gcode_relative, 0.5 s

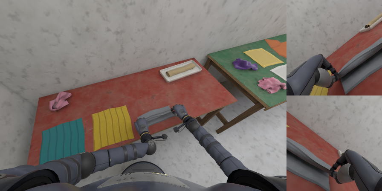R 532 -214 848, 48 18 -86, 80 30 52, 0, tips 14 38 124, 17 48 125, 6 45 63, -10 43 56, -22 42 51. L 440 10 849, 49 16 -86, -82 -25 -52, 0, tips 14 -38 124, 17 -48 125, 7 -45 63, -10 -43 56, -22 -41 51. Base. Head 0 54. Camera 123 0 1608, 58 0 -81, 0 -100 0

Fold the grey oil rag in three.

T1 G91 G1 X-14.4 Y-5.4 Z-19.4 A2.5 B-7.0 C-0.3 S0.0
T2 G91 G1 X-13.7 Y-5.2 Z-18.6 A2.4 B-7.3 C0.0 S0.0
